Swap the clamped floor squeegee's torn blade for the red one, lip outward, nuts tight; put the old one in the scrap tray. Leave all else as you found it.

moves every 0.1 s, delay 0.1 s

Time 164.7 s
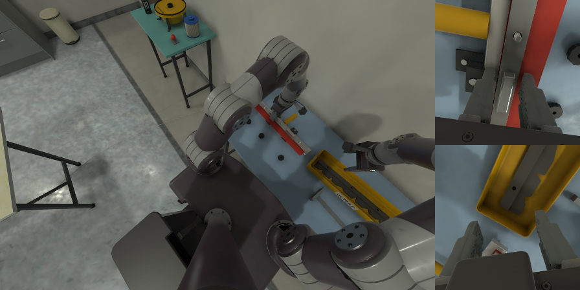C568 R633643298516598514483517403065e584541255 L574665364500600500418500443030e534559333

L498477498500497500516
L494470494500491500500
L490470487500484500500
L481486476500482500500
L474507467500483500500
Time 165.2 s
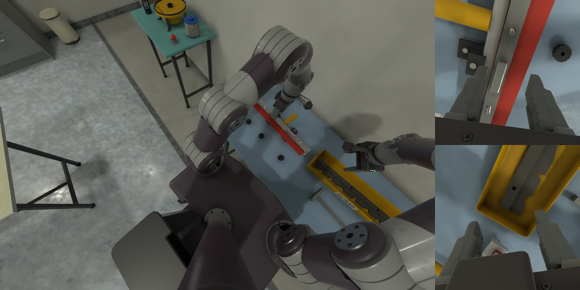C568 R633643298516598514483517403065e584541255 L572654361500600500427500432046e530551328

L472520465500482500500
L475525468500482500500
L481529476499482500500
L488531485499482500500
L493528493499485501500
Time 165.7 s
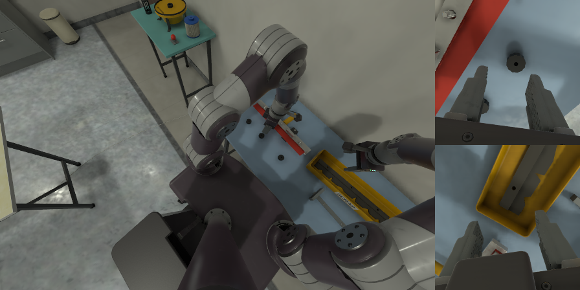C568 R633643298516598514483517403065e585541256 L559664345500600500454501411046e527549322

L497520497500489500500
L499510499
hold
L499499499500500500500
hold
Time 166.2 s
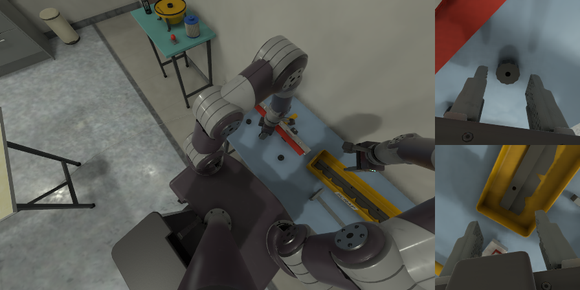C568 R633643298516598514483517403065e584541255 L558673343500600500469500405046e530554324

hold
hold
L503501491500502500496
L506502482500504500500
L507503478500505500500
